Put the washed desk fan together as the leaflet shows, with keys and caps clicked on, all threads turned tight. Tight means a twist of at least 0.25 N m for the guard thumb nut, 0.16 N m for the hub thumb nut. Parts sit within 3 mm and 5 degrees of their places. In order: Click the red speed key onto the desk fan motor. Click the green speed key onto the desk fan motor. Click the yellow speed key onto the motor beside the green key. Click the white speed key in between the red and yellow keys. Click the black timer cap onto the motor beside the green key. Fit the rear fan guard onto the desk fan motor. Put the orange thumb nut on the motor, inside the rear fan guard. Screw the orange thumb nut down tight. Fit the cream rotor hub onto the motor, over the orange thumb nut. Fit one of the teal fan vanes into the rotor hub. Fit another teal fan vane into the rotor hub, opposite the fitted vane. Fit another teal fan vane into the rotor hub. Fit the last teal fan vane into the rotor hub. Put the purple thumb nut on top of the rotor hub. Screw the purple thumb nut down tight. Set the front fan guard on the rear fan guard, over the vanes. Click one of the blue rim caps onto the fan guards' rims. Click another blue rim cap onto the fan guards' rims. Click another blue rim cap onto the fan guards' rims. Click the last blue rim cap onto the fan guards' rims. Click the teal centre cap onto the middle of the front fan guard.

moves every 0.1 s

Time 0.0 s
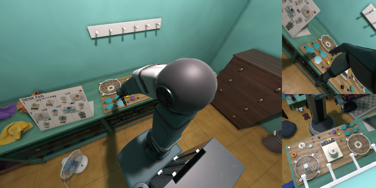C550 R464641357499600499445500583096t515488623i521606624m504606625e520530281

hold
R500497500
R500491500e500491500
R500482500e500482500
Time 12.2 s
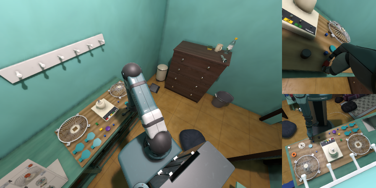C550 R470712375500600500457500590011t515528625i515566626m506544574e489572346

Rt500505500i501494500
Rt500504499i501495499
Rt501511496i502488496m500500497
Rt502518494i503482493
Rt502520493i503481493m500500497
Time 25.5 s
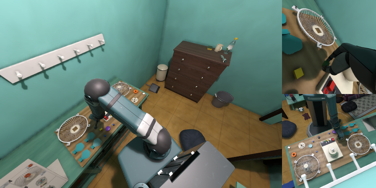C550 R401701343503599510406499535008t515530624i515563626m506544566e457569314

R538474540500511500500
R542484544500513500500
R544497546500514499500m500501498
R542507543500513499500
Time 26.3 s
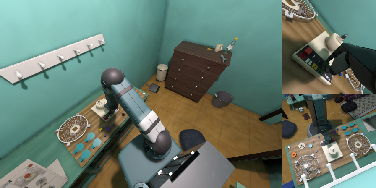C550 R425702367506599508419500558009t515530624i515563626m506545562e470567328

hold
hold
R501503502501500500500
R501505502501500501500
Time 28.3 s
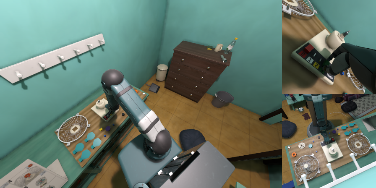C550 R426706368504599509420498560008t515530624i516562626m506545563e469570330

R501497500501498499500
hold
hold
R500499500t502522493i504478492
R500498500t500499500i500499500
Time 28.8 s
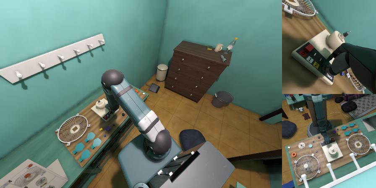C550 R426706368505599510419498558009t516530624i517563626m506545563e469570330

R500492500t500498500i499502500
R500486498t499500500i499500500
R499483489499501501500t499499499i499501499
R497486478497502503500t500497500i500503500m500499502
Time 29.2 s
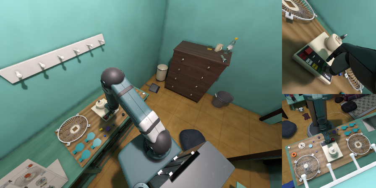C550 R425700365504600509419498559011t516528624i516564626m506545563e470566328

R494492464494505506500t500498500m500499505
R491496452491508509500m500499504
R490499446488510511500i499500499m500498505
R491502444487511512500m500500506
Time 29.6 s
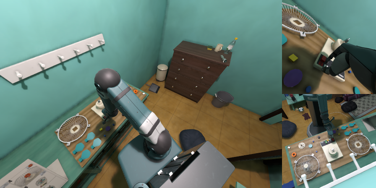C550 R422699346491599495427497568013t516526624i515567625m506543569e468562320

R490505445487509511500
R491507448488507509500t500501500
R492510459491504506500m500500502
R494511472494501504500m500500502
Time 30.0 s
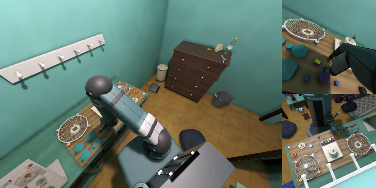C550 R419702327479596482434499575013t516527624i515567625m506543573e461564313

R497508485
R499503494
hold
hold
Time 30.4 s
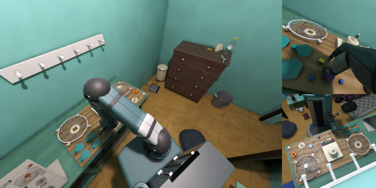C550 R418703324478596481433500575013t516527624i515567625m506543574e458566312

R491506502
R483513503
R481516503499499500500
R484515502
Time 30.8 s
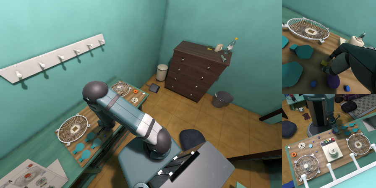C550 R412708325478595480433501574013t516527624i515567625m506543574e456571312

R490513501
R496512500t499504500i500496500
R499508500
Rt499504500
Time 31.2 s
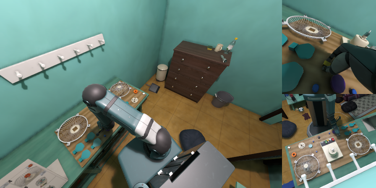C550 R410713325478595479432501574008t515530624i515564625m506543574e453576312

Rt500504500i500496500
Rt500504500i500496500
Rt500499500i500500501
R500500500500501501500t500501499i500499499m500500499
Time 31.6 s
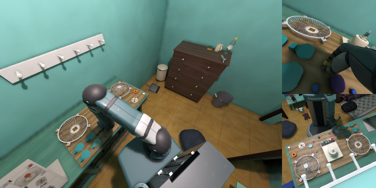C550 R410712325478595479433500574006t515532625i515562626m506543574e453576312

R499500500497505504500m500500498
R497501501494510508500t500504499i500497499
R496502502491514512500m500500498
R496502502490516515500
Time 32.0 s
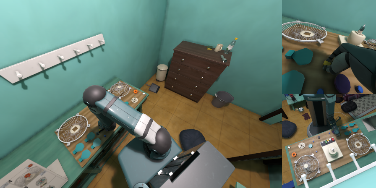C550 R408713325462589475445500584006t515532624i515562625m506543572e452579313

R498502501490516518500
R499502501491515519500m500500499
R501503500492512517500
R501502500494509514500t500502500
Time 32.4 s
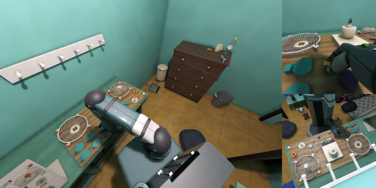C550 R407713325437573474462500593006t515532624i515562625m506544571e448587315

R501501500497505509500t500501500i500499500
Rt500499500i500501500m500500501
Rt500497500i500503500
Rt500495500i500506500
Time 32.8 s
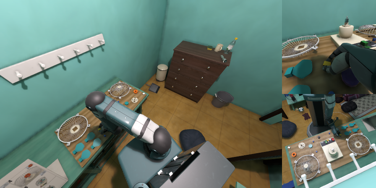C550 R407713325432569475465500594008t515530624i515564625m507544572e447591316

Rt501493500i500507500m500500501
Ri500505500m500500501
Ri500502500m500500502
Rt500499500
hold
R500499500
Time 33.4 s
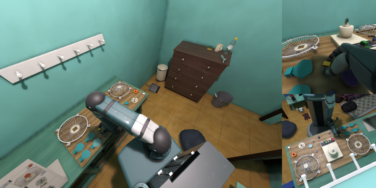C550 R407713325433569475465500594017t515524624i515570626m507543574e447591316

R500493500502498498500
R499487500505496496500
R498487500512489491500
R498491499520482486500
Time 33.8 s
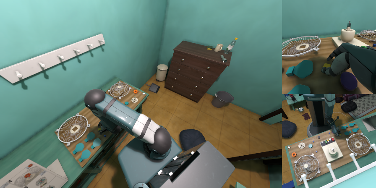C550 R407709325439576477458494591017t515524624i515570626m507543574e449585315

R497493498525477482500
R496493498527474480500
R496494498527472480500
R496495498527471481500
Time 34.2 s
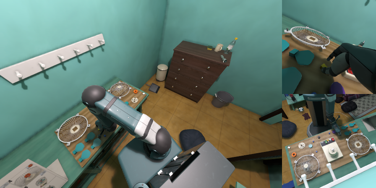C550 R406708325464593490430481568017t515524624i515570626m507543574e452576312

R496496497527470482500
R497496497526469482500
R497497498526469482500
R497497499524470484500
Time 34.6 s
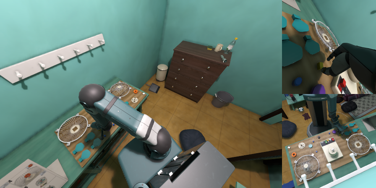C550 R406706326490597521402486517017t515524624i515570626m507543574e453571308

R498499499520475487500
R498500500514481490500
R499500500508490495500
hold
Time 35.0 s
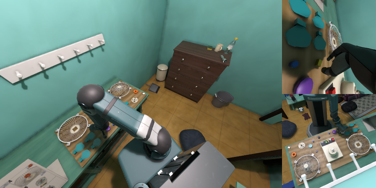C550 R405706326495592539401500489017t515524624i515570626m507543574e454570306

R500500500
R500500500500500500500
hold
R500500500501499500500
R502503497505495501500
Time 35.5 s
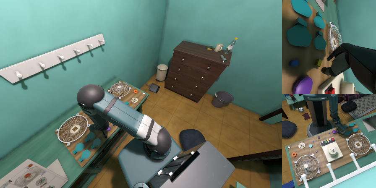C550 R405706326494591542401500486017t515524624i515570626m507543574e453570306

R504506493510490503500
R505508491515485504500
R505509491518483505500
R504509492516486504500
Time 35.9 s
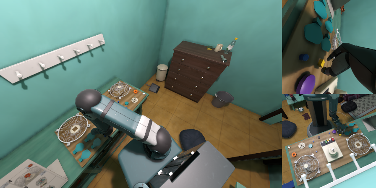C550 R407709323479579558406500466017t515524624i515570626m507543574e450576305

R503509495511491503500
R501510499506496502500
R499511502t500505500i500495500
R499507503
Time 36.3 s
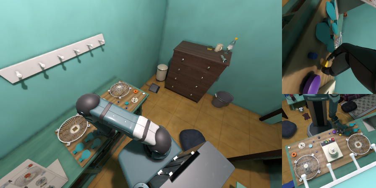C550 R407713323473574562408500460014t515526624i515568626m507543574e446582305

R500503501t500505500i500494500
Rt500504500i500494500
Rt500501499i500498499
Ri500498499m500500499
R500500500498501499500m500500498
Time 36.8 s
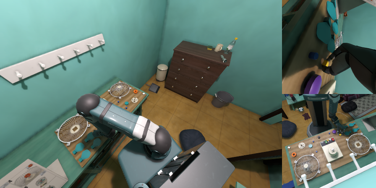C550 R407713323473574562408500461011t515528624i515564625m507544574e446583305

R499499501492506497500t500502500
R498498503486511495500m500500498
R497497503481516495500
R497498503478520495500
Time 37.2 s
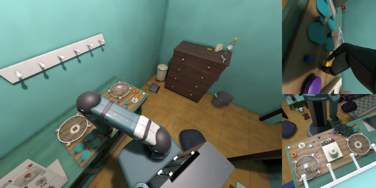C550 R406713324486585550403500474011t515528624i515564625m507544572e448578305

R498498503477523496500
R498498504478524498500
R499499504479525500500
R499499504481525502500
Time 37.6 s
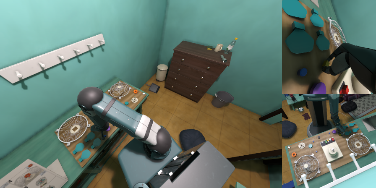C550 R406713324502597522400500508011t515528624i515564625m507544572e451574307

R500499503484522503500
R500499503488518503500i500499500
R501500502493511502500t500501500
Rt500499500i500501500
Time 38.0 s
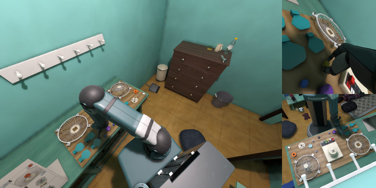C550 R406712324502600504405500533011t515528624i515565625m507544572e452574309

Rt500496500i500503500
Rt500496500i500504500
R500500500
Rm500500501
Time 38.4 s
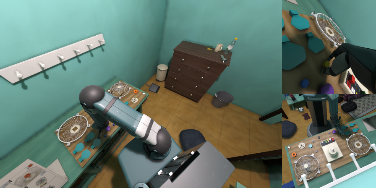C550 R406713324502600504406500534017t515524624i515568626m507544572e452574309

Rm500500502
hold
hold
R501500499502497500500
R502499499504494499500t500506500i500494500m499500501
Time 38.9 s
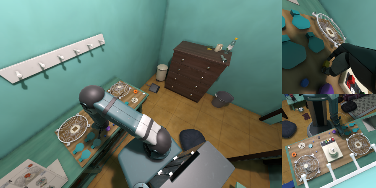C550 R407713324502600506405500531017t515524624i515569626m507544573e452574309

R501499500503495499500
R500500500i500494500
Ri500496500
R501500500500500500500t501507498i501492498m500500499
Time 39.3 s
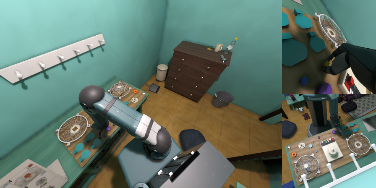C550 R407712324502600508404500528011t514528625i515564626m506543574e452574308

Rt502514496i502485495m500500497
Rt502520493i503480492
Ri503481493m500500497
Rt502521493i503481493m500500497
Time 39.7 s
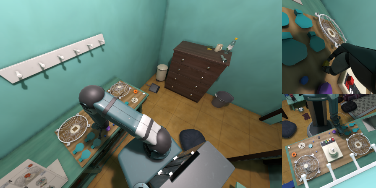C550 R407712324502600508404500528009t515529624i515562625m506544571e452574308

Rt502520494m500500497
Rm500500497
R500498501
R501487504500501500500m500500497
R504475509500502500500
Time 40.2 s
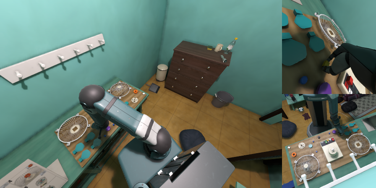C550 R407711325503600508404500529009t515529624i515562625m506544567e453572308

R509468523500506500500m500500497
R515470537500510500500
R519479548500512500500m500500497
R521489554500513500500
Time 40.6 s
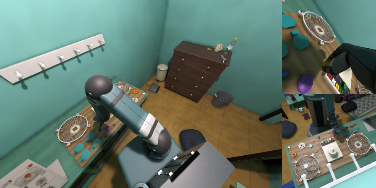C550 R411700336503600507408500538009t515529624i515562625m506544565e462563313

R523498556500513500500
R522504554500513500500
R518509543500510500500
R513511529500506500500
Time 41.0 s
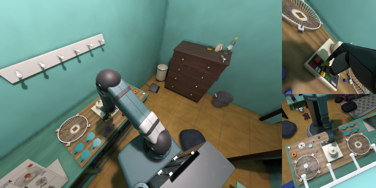C550 R420700359504600506417500556009t515529624i515562625m506544563e468565323

R507508515
R504503506500501500500
R501500502
hold
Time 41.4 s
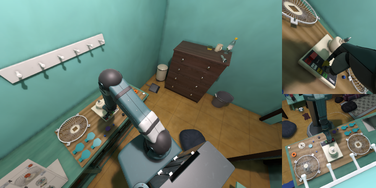C550 R422702363504600506419500558009t515529624i515562625m506544563e468566326

hold
R500503500
R500505500500501501500
R500506500
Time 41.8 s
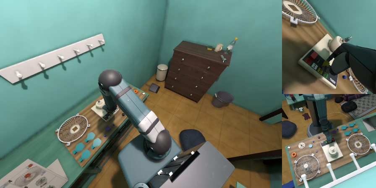C550 R422703363504600506419500559009t515529624i515562625m506544563e468567326

R500506500
hold
hold
hold
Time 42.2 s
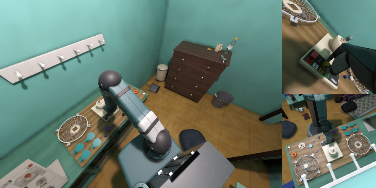C550 R422705363504600506419500559009t515529624i515562625m506544563e467569327

R501505500499502501500t503531488i505471487m500501501
R501510501499503502500t505540481i508463480
R501513501498504502500t505540480i508462479m500501500
R500514500498503501500t505541480
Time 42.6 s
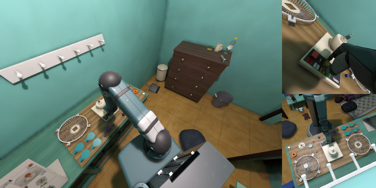C550 R421706363501600504422498562008t514530624i516562625m506545563e466571329

R500514501498502500500t506540480
hold
hold
R501504500501497498500
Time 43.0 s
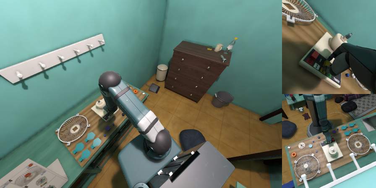C550 R421707364501600503422499563008t514530624i516561625m506545563e466571329

R500497500503495497500
R500496500502496498500
hold
hold
hold
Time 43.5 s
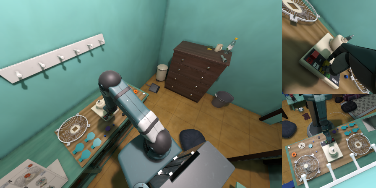C550 R422706363503600506419499559009t515529624i516561625m506545563e467570327

R501499500t503532487i505471486
R501498500t501511497i502489497
R501491500t500499500i500501500
R502483501
R511479509501502500500t500497500i499502500
